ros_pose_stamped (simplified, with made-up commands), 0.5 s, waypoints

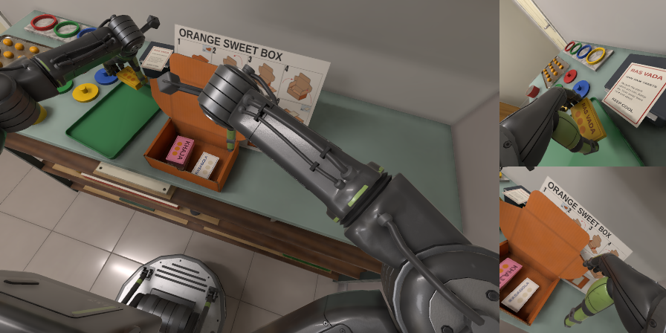R 496 -161 1089, 1 1 -100, 100 -1 1, 96, tips 15 -13 123, 21 105 124, 4 107 125, -12 107 122, -28 101 104. L 683 265 943, 2 0 -100, -29 -96 -1, 83, tips 15 1 124, 21 -96 125, 4 -97 125, -13 -97 121, -28 -93 108. Base. Camera 184 -249 1510, 46 7 -89, 28 -96 6
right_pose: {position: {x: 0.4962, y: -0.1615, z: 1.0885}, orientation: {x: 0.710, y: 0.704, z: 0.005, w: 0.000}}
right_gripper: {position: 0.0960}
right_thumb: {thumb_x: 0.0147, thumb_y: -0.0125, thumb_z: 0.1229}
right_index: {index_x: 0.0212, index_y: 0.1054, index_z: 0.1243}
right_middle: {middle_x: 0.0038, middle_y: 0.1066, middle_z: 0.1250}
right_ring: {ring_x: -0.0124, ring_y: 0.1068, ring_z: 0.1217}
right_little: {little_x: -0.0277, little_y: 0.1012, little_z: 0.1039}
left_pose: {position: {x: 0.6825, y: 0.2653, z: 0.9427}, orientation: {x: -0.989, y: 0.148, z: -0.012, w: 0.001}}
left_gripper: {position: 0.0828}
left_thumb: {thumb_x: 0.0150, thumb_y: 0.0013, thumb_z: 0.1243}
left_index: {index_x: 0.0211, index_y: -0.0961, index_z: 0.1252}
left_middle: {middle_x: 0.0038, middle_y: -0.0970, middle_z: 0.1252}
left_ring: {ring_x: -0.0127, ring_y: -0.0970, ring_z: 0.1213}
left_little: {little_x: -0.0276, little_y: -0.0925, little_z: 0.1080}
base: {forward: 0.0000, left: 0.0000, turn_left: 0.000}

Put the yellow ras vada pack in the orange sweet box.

right_pose: {position: {x: 0.4961, y: -0.1612, z: 1.0886}, orientation: {x: 0.710, y: 0.704, z: 0.006, w: 0.000}}
right_index: {index_x: 0.0215, index_y: 0.1058, index_z: 0.1242}
right_middle: {middle_x: 0.0038, middle_y: 0.1067, middle_z: 0.1250}
right_ring: {ring_x: -0.0120, ring_y: 0.1073, ring_z: 0.1213}
right_little: {little_x: -0.0285, little_y: 0.1044, little_z: 0.1017}
left_pose: {position: {x: 0.6144, y: 0.2706, z: 0.9824}, orientation: {x: -0.974, y: 0.228, z: -0.011, w: 0.002}}
left_gripper: {position: 0.0682}
left_thumb: {thumb_x: 0.0150, thumb_y: -0.0130, thumb_z: 0.1253}
left_index: {index_x: 0.0210, index_y: -0.0871, index_z: 0.1263}
left_middle: {middle_x: 0.0038, middle_y: -0.0935, middle_z: 0.1253}
left_ring: {ring_x: -0.0126, ring_y: -0.0950, ring_z: 0.1218}
left_little: {little_x: -0.0276, little_y: -0.0926, little_z: 0.1082}
